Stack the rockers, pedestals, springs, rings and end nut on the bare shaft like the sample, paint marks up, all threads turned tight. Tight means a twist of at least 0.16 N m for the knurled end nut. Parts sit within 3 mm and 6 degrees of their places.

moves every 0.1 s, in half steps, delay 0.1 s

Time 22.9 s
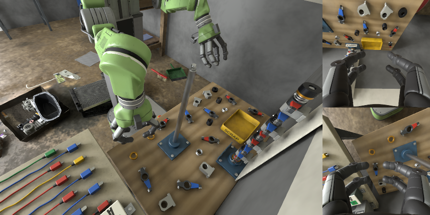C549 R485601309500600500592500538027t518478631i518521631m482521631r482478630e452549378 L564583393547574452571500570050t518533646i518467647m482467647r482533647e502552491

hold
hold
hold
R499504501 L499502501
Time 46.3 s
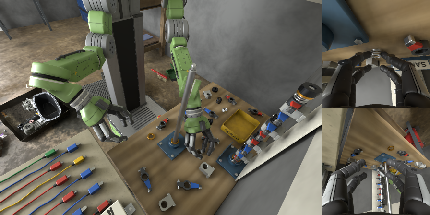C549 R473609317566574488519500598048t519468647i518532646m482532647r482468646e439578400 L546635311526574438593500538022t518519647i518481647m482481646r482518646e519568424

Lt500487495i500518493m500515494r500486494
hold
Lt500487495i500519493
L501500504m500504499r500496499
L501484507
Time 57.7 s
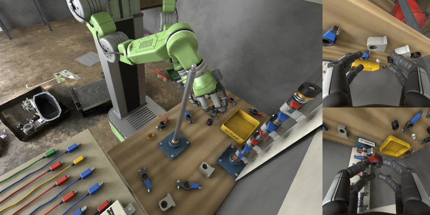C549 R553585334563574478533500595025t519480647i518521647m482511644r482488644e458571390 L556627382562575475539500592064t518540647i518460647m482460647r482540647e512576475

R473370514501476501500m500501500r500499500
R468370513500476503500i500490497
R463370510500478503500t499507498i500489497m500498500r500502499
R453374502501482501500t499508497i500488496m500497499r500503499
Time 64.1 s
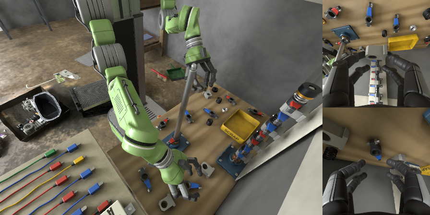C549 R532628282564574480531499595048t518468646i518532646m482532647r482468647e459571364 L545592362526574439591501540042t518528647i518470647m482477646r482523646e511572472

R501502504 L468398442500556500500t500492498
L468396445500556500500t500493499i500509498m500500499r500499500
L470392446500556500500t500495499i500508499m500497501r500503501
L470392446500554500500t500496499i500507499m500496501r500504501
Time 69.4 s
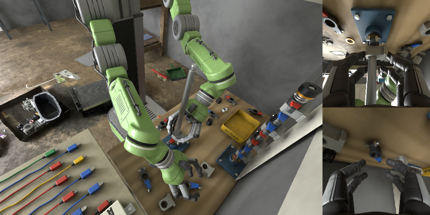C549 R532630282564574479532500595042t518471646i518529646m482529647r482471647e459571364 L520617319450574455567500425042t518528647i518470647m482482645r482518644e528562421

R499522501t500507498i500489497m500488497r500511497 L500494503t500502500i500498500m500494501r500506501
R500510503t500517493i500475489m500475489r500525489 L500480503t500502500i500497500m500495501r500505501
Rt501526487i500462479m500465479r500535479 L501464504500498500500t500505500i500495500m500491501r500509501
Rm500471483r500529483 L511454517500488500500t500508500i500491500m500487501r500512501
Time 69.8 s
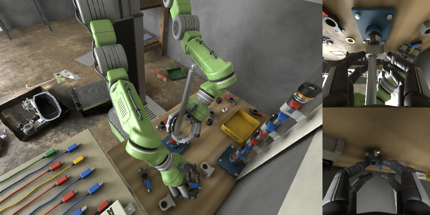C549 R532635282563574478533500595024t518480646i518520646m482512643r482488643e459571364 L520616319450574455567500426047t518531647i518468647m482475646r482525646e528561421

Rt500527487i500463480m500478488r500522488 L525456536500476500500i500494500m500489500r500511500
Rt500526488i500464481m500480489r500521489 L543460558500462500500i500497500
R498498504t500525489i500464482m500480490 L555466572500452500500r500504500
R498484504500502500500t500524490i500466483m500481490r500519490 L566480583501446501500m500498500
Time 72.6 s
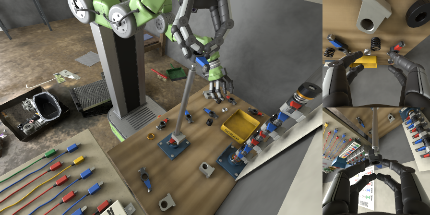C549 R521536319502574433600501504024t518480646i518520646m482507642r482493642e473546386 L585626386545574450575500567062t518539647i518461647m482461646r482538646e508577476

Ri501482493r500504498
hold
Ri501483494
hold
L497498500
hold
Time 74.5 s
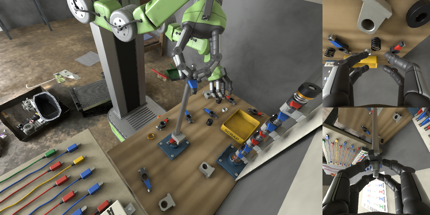C549 R519553319483574435597500474024t518480646i518519646m482507642r482494642e473550387 L585626386545574450575500567035t518526646i518475645m482475645r482525645e508577476

R496622501500550500500i502484495
R496628501500550497500i502484495
R497628503500550497500i502484495e526510481
R497626503499550499500t500512496i502485495e535508476
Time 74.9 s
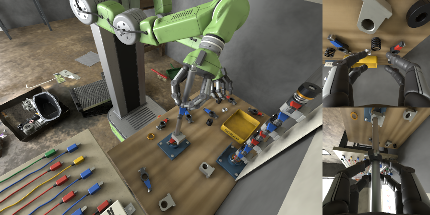C549 R518582319458574448578500438024t518480646i518519646m482507642r482494642e478552385 L585626386545574450575500567043t518529647i518470646m482471647r482529646e508577476

R496618501499546499500t500511496i502485494m500498499r500502499e538502470
R497602503500542497500i502486495m500499500e537498469 Le501500499
R497584503500536497500i502487496r500501500
R497558503500526497500t500510496i502486495
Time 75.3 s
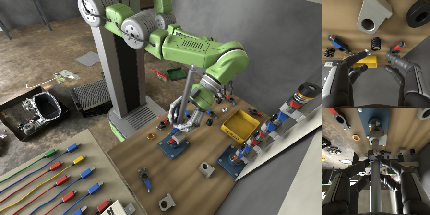C549 R517605320443574464554500416024t518479646i518519646m482507642r482493642e486552378 L585626386545574450575500567043t518529647i518470646m482471647r482529646e507578476

R497536503500514497500i502487495
R499516501500506497500i502487495
Ri502486495
Rt500511496i502485494m500497498r500503498
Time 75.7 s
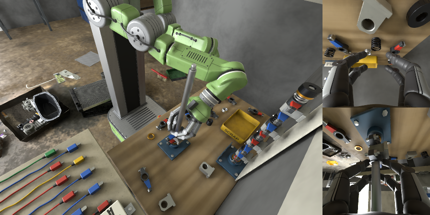C549 R517613320440574470545500411024t518480646i518519646m482507642r482493643e488551376 L585626386545574450575500567043t518529647i518470646m482471647r482529646e507578476

Rt500513496i502483494m500496498r500504498
Ri502483494r500505498 L499502501500498500500t500497500i500502500m500503500r500498500
Rt500513495i502482493m500495498r500505498 L499514501t500492500i500508500m500508500r500492500
Ri502483493m500496498r500504498 L497528500t500488500i500512500m500512500r500489500
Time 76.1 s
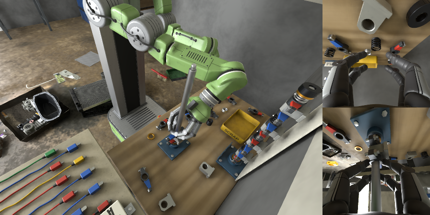C549 R517612320440574470545500411024t518480646i518519646m482507642r482494642e488551376 L585627386545574450574500567042t518529647i518471646m482471647r482529646e507578476

Rt500512496i502484494m500497499r500503499 L499532499t500490500i500512500m500511500r500489500
Rt500511496i502485495m500498499r500502499 L499526501t500495500i500505500m500505500r500496500
Ri502485495 L499514501t501500500i500500499m500503500r500496500
Ri502485495 Lt500496498i500506498m500504498r500497499
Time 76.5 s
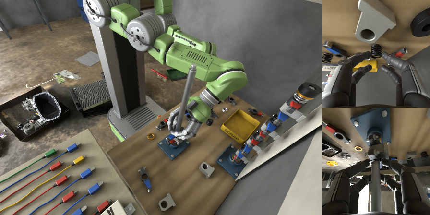C549 R517612320440575470545500411024t518480646i518519646m482507642r482494642e488551377 L585632386545574450574500567022t518518647i518480647m482483647r482518646e508579476

Ri502486495m500498499r500501499 Lt500491496i500514495m500512495r500489496
Rt500510496i502486495 L499498501t500486494i500521492m500518492r500483493
Ri502486495 Lt500486495
Rt500511496i502485494r500503499 Li500520492
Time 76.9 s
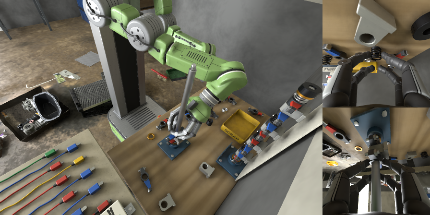C549 R517612320440574470545500411024t518480646i518520646m482507642r482493642e488551377 L585633386545574450574500567019t519517646i518482646m482493642r482509643e508579476

Rt500509497i502488496 L499494501m500507497
Rt500503499i501496499m500499500r500501500 L499480501499500501500
Rt500499500i500501500m500501500r500499500 L497460503
Rt500499500i500501500r500498500 L494430503
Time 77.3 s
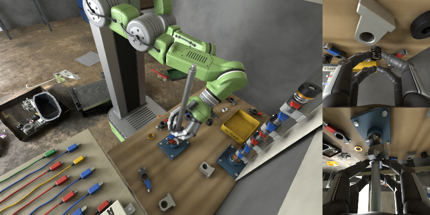C549 R517612320440574470545500411025t518479646i518520646m482507642r482493642e488551377 L585630386545574450574501567019t519517646i518482646m482495642r482507642e507578476

R497494500t500498500i500502500m500502500r500497500 L493404504
R497480500500498500500t500498500i500502500m500503500r500497500 L490382504
R501464504500496500500t500495500i500506500m500509502r500491502 L488366505499500499500
R519456518500484500500t500490500i500510500m500519503r500482503 L486358505499504499500
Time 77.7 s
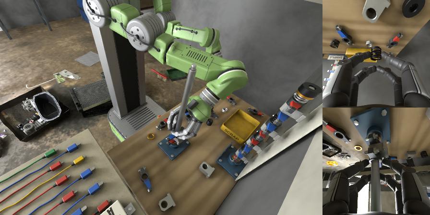C549 R517611320441574470545500411029t518476646i518522647m482509642r482491642e488551377 L584614387545574450574501567019t519517646i518482646m482495642r482507642e507575477

R536456533500470500500t500492500m500519503r500482503 L486358505499508499500
R542458551500456500500t500496500m500515502r500486502 L483360502500514500500
R534462564501448499500r500492502 L479362495500520500500
R500472568501450499500m500504501 L468374475500526500500
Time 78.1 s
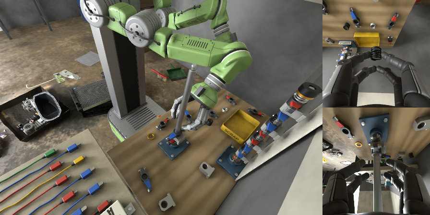C549 R524602326448575459562500422047t518468647i518531647m482528645r482473645e486551383 L581585387543573447578501563019t519517646i518482646m482495642r482507642e509570475

R459482565501456499500r500497501e406546557 L454392453500528500500
R423496549504462499500e383554551 L436408428501522501500
R403506527504466499500e375548542 L424416415503514500500
R400518492503474500500e388536530 L417426408e523466424
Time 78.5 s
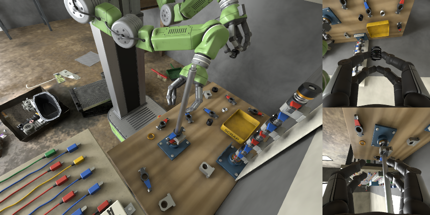C549 R516598339468577444586499449048t518468647i518532647m482531646r482468647e460563397 L570560376532573440588501548019t519517646i518482646m482495642r482507642e517560462

R408526457501480501500 L415432405500500500500e513464417
R427534418501484501500 L415440405500496503500
R441536392501482501500 L413444403500496503500
R454540376500478500500 L412452405
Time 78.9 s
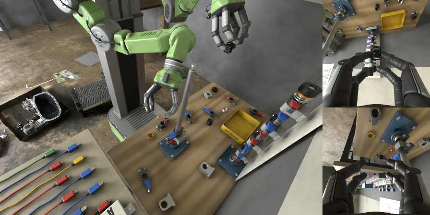C549 R501603331476578442592500462048t518468647i518532647m482532646r482468647e448567400 L555548358532574441588500548019t519517646i518482646m482495642r482507642e518554449

R462540374497472500500 L410456403500500500500
R471542380494458500500 L410460403
R477542390494444500500 L412464405
R485544410494432500500 L420470416
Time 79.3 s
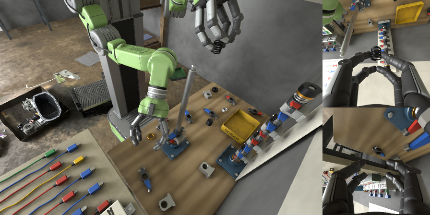C549 R494612305488578439598500482048t518468647i518532647m482532646r482468647e446571397 L537539338533575443587500550019t519517646i518482646m482495642r482507642e513543431

R491544432493428498500 L433476431497504500500
R498548453492432497500 L454486450
R501548469492444497500 L471492469
R505542482494464497500 L489496488499502501500
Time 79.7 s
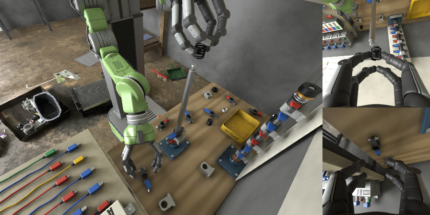C549 R492621289519576438596500529048t518468647i518532647m482532646r482468647e444574396 L522534322532575442587500549019t519517646i518482646m482495642r482507642e507534419

R505534490497480497500 L499498499
R503520497
hold
R501498501500500500500
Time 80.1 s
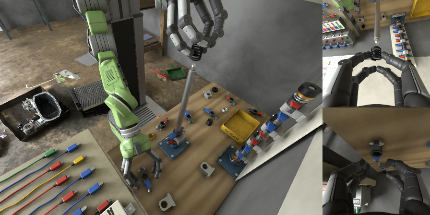C549 R493629286531574441589500546048t518468647i518532647m482532646r482468647e444575394 L521533320532575442588500548019t519517646i518482646m482495642r482507642e507533418

Lt500486494i501520492
Li501520492
Li501520492
Li501520492
R500498503 L503498506i501520492
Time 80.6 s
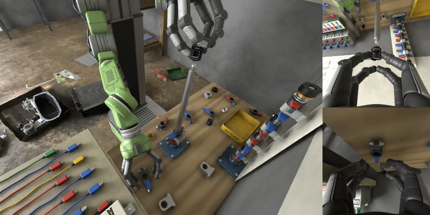C549 R493629286531574441589500546048t518468647i518532647m482532646r482468647e444575394 L521533320531575441588500548019t519517646i518482646m482495642r482507642e507533418

Li501520492
L501498504i501520492
Li501520492
Li502520492
L500504503i502520492
L500514506i502520492
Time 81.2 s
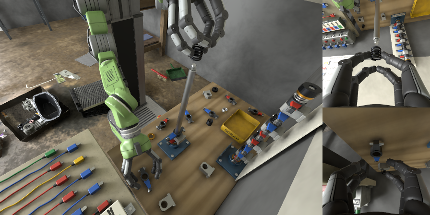C549 R493629286531574441589500546048t518468647i518532647m482532646r482468647e444575394 L521534320531575441588500548019t519517646i518482646m482495642r482507642e507534418

R500498503 L500522506i502520492
L501524504i502520492
L500524503i502520492
L500524503i502520492
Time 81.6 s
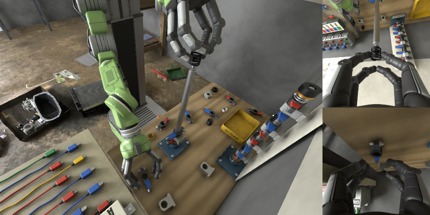C549 R493629286531574441589500546048t518468647i518532647m482532646r482468647e444575394 L521538320532575441588500548019t519517646i518482646m482495642r482507642e507537420

L500530503i502520492
L500536503i502520492
L500550503i502520492
L498570504i502520492
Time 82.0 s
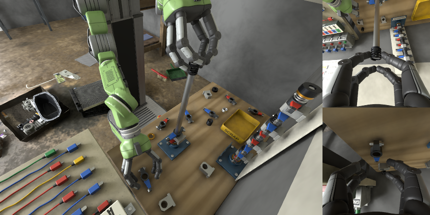C549 R493629286531574441589500546048t518468647i518532647m482532646r482468647e444575394 L521545320532575441588500548019t519517646i518482646m482495642r482507642e507541422

L501594504i502520492
L500612503i502520492
L500624503i502520492
L498628504499500499500i502520492
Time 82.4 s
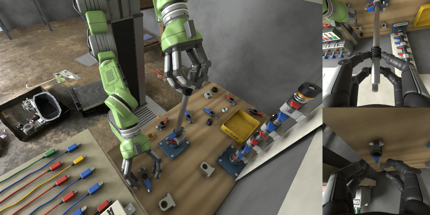C549 R493629286531574441589500546048t518468647i518532647m482532646r482468647e444575394 L521563320532575442588500548019t519517646i518482646m482495642r482507642e508549426

L500626506i502520492
L500624503i502520492
L500616503i502520492
L500598503i502520492
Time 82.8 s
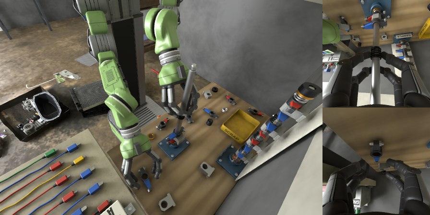C549 R493629286531574441589500546048t518468647i518532647m482532646r482468647e444575394 L521589320532575442588500548019t519517646i518482646m482495642r482507642e508559432

L500570503i502520492
L500548503i502520492
L500526503i502520492
Li502520492
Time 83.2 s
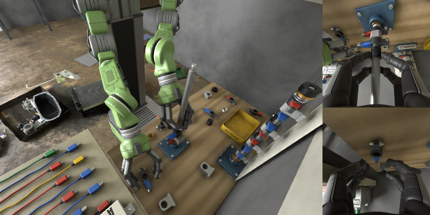C549 R493629286531574441589500546048t518468647i518532647m482532646r482468647e444575394 L521606320532575442588500548019t519517646i518482646m482495642r482507642e508563434

Li502520492
Li502520492
Li502520492
R500506503t500506500i500494500m500495500r500506500 Lt500493498i501510497m500503499r500497499
R503520503t500511500i500489500m500489500r500512500 Lt500501500i500501500m500501500r500499500
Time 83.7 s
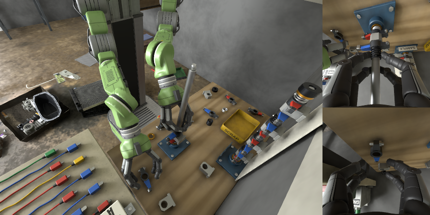C549 R493629286531574441589500546046t518469647i518531647m482531646r482469647e444576394 L521607320532574441588500548019t519517646i518482646m482495642r482507642e508564434

R503528503t500512500i500488500m500488500r500513500 L500496503i500499500m500499500r500501500
R500526503t500503499i500495499m500495499r500506498 Lt500501500i500499500m500498500r500502500
R500516503t500514495i500480493m500481493r500520492 L500488503t500501500i500498500m500498500r500502500
R500508503t500523490i500468484m500469485r500531484 L501474501t500502500i500498500m500497500r500503500
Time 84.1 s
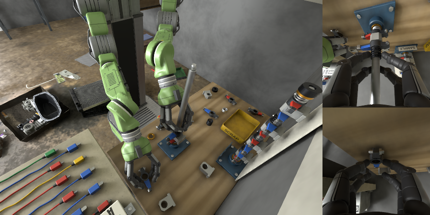C549 R494635286531574441589500546025t518479646i518520646m482518645r482483645e444576394 L521606320532574441588500548024t519519647i518479647m482493642r482509643e508564434

R500502503i500470486m500473487r500527487 L495460513500502500500t500509500i500491500m500486502r500512502
Ri500470486m500484493r500515493 L485458531500504500500t500514500i500487500m500478504r500520503
Rt500523490i500468484m500483492r500516492 L479460557500502500500t500517500i500483500m500474504r500525503e497512547
Rt500524489i500466483m500482491r500517491 L485466582499496499500t500513500i500487500m500479502r500520502e500520565
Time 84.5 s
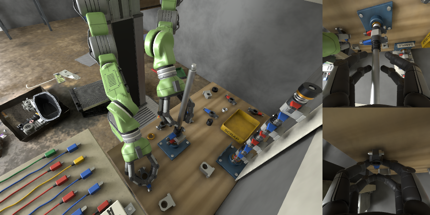C549 R494635286531574441589500546022t518481645i518519645m482506641r482495640e444577393 L519598326531574441589500546049t519533647i518467647m482474646r482527646e508564439

R501490504i500467484 L505478599499488499500i500493500r500513501
R503472506500502500500t500521491i500470486m500485492r500515493 L531492607500478500500i500497500m500493500
R507442505500506500500t500519492i500472488m500488494r500512494 L555502607500468500500
R512414508500510500500t500518493i500474489m500490495r500511495 L570510602500462500500
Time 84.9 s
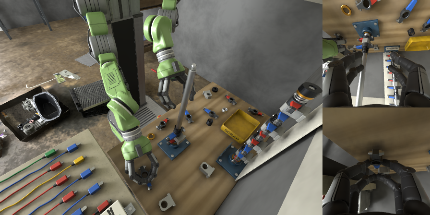C549 R494630287530575440590500545022t518481645i518519645m482506641r482495641e444576394 L524596347539574445581501558063t519540647i518460647m482461646r482539647e510567456

R519390509500514500500t500517494i500476490m500491496r500509496 L578516599501458499500r500501500
R524372511501518501500t500516494i500477491m500492497r500508497 L583516595503456500500
R525360512501522501500t500515494i500478492m500493497r500507497 L583516592503456500500
R526356514501522501500t501514495i500480493m500495498r500505498 L583516590501456499500
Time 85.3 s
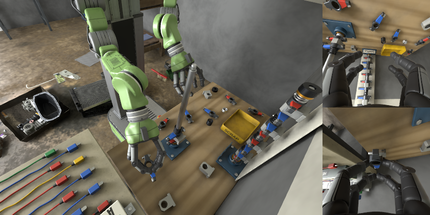C549 R498605289522575438594500533022t518481646i518520646m482506642r482495641e446571393 L541599367552575459561501579064t519540647i518460647m482460646r482540646e512568468

R526356517500520500500t501512496i500482494m500497499r500503499 L584516591501458499500
R523354516500520500500t500511496i500484494m500498499r500502499 L584514594500458500500
R520356519501518501500t500510497i500485495m500500499r500501500 L585514595500458500500
R515354522501516501500t500509497i500487496m500501500r500499500 L584516594501458499500
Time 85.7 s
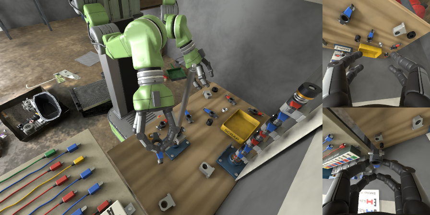C549 R503580291514575435598500521023t519481646i518520646m482507642r482494642e450565389 L556602383561575473539501592064t519540647i518460647m482460646r482540646e512568475

R510358532501512499500t500508498i500488497m500502501r500498501 L583520592501458499500
R508360544501508499500t500508497i500489497m500502501r500497501 L580526589501458499500
R519370562500506500500e537444487 L573534579501462499500
R537384575500506500500t500507498i500490497m500502501r500497501e548450491 L563542562501470499500
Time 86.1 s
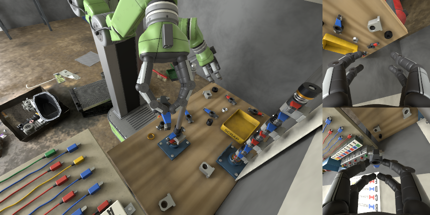C549 R505552299509575435599500514024t519480647i518520647m482509643r482492643e457554384 L573606402566575492512500599064t519540647i518460647m482460646r482540646e509568480

R552412580500508500500t500506498i500491497m500502501e555460498 L547544541501480499500
R562444576499512501500t500507498i500490497e555468509 L527540521500490497500
R558472563499512501500e545478513 L512528510
R543488547500510500500e529486514 L503510503499498499500
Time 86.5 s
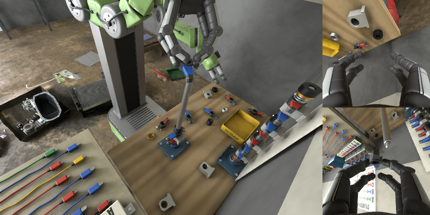C549 R516536314505575433600500507024t519480647i518520647m482511644r482490643e467546385 L581615410567574501499500600064t519540647i518460647m482460646r482540646e508570480

R523496528e515494508 L499502501
R507500513500502500500e506498503 L497500500500500500500
Re500500500
R497498500 L499498501
